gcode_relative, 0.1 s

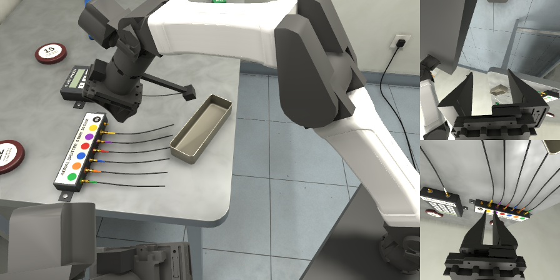R 616 -177 72, 45 33 -83, -68 73 -8, 15. L 272 23 119, -1 -54 -84, 74 56 -37, 75. Camera 201 35 559, 39 -46 -80, -76 -65 1

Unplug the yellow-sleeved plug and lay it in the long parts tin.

T1 G91 G1 X1.4 Y3.1 Z-9.3 A0.1 B0.5 C-2.1 S15.1
